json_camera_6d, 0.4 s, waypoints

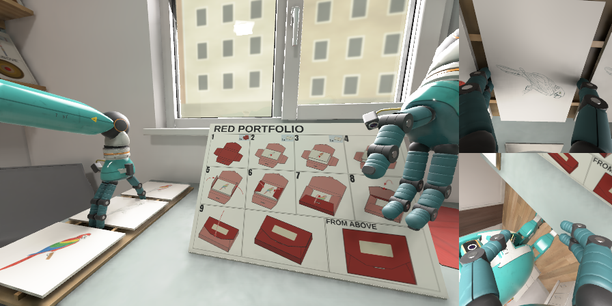R 185 43 187, -62 77 -14, 69 62 37, 80, tips 0 -49 146, 12 48 147, -12 48 147. L -305 158 470, 0 99 16, 23 -16 96, 126, tips 0 77 144, 12 -77 145, -12 -76 145. Base. Head 3 9. Camera 986, 0 -99 -16
{"right": {"position": [0.185, 0.043, 0.187], "rotation": [-0.374, -0.131, 0.918, 0.690, 0.622, 0.369], "gripper": 0.080, "thumb": [0.000, -0.049, 0.146], "index": [0.012, 0.048, 0.147], "middle": [-0.012, 0.048, 0.147]}, "left": {"position": [-0.305, 0.158, 0.470], "rotation": [-0.974, -0.038, 0.224, 0.227, -0.159, 0.961], "gripper": 0.126, "thumb": [0.000, 0.077, 0.144], "index": [0.012, -0.077, 0.145], "middle": [-0.012, -0.076, 0.145]}, "base": [0.000, 0.000, 0.000], "head": [0.052, 0.157]}

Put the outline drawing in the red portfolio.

{"right": {"position": [0.185, 0.043, 0.187], "rotation": [-0.374, -0.130, 0.918, 0.691, 0.622, 0.369], "gripper": 0.081, "thumb": [0.000, -0.050, 0.146], "index": [0.012, 0.048, 0.147], "middle": [-0.012, 0.048, 0.147]}, "left": {"position": [-0.302, 0.138, 0.464], "rotation": [-0.976, -0.037, 0.215, 0.219, -0.157, 0.963], "gripper": 0.121, "thumb": [0.000, 0.065, 0.148], "index": [0.012, -0.068, 0.148], "middle": [-0.012, -0.068, 0.148]}, "base": [0.000, 0.000, 0.000], "head": [0.052, 0.157]}
